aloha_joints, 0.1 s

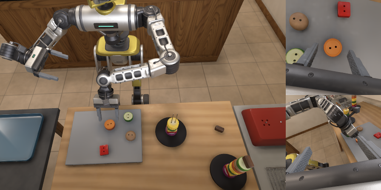R joints 26 47 8 122 -62 85 -28, 356 -176 1124, 12 93 -34, 99 -14 -4, 110. L joints 87 19 -94 99 -125 81 83, 511 18 928, 52 -1 -86, -2 -100 0, 71. Torso joints 394. Camera 881 213 1732, -53 -3 -85, -2 100 -3
[1.517, 0.331, -1.641, 1.734, -2.175, 1.408, 1.454, 0.64, 0.462, 0.820, 0.146, 2.122, -1.086, 1.489, -0.492, 1.00, 0.394]

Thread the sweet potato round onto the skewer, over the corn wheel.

[1.515, 0.328, -1.640, 1.732, -2.177, 1.406, 1.455, 0.64, 0.461, 0.819, 0.147, 2.122, -1.086, 1.489, -0.492, 1.00, 0.394]
